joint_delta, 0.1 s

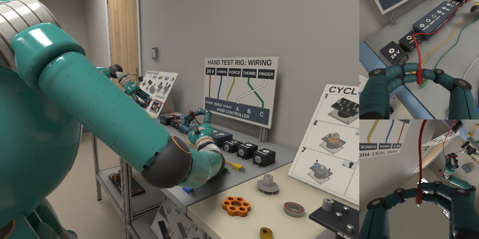R joints 42 41 -50 73 14 58 -88, 520 -79 941, 30 84 45, -63 53 -57, 5, tips 0 -12 128, 12 10 130, -12 11 129. L joints 27 67 -12 109 -97 56 -114, 510 283 914, 49 -50 -71, -76 -65 -6, 5, tips 0 13 128, 12 -9 130, -12 -10 130. Torso joints 469. Base. Camera 25 -729 1126, 54 80 -25, 83 -56 1

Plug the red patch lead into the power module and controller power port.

R534523425499579515448495t500510494i500491496m500492496 L499498498498499500498495t500490493i500509495m500510495 T501 B500500500
